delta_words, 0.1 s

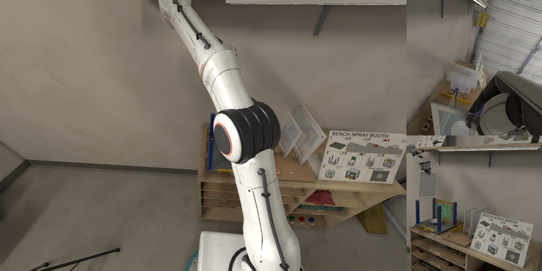R 74 268 633, 7 95 31, 98 -2 -17, 0, tips 21 57 176, 23 77 178, 9 63 89, -15 60 80, -31 60 72. Base. Camera 821, 0 70 72, 100 0 0

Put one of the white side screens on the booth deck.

R left 20 down 4 away 4 tipnear 1t505535484i507466483m500500500r500500500l501500500 B500500500
